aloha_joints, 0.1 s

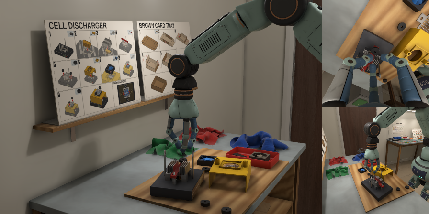R joints 1 32 84 1 56 167, 547 -7 133, 0 1 -100, -98 -20 0, 23, tips 0 -14 147, 16 14 150, -23 5 150. Torso joints 262. Base. Camera -24 1043 495, 52 -83 -20, -85 -53 -1
[0.016, 0.550, 1.471, 0.011, 0.974, 2.918, 0.16, 0.000, -0.014, 0.147, 0.016, 0.014, 0.150, -0.023, 0.005, 0.150, 0.262, 0.000, 0.000, 0.000]

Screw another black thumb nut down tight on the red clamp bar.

[-0.004, 0.482, 1.522, 0.006, 0.991, 2.732, 0.25, 0.000, -0.025, 0.147, 0.022, 0.013, 0.147, -0.023, 0.013, 0.147, 0.262, 0.000, 0.000, 0.000]
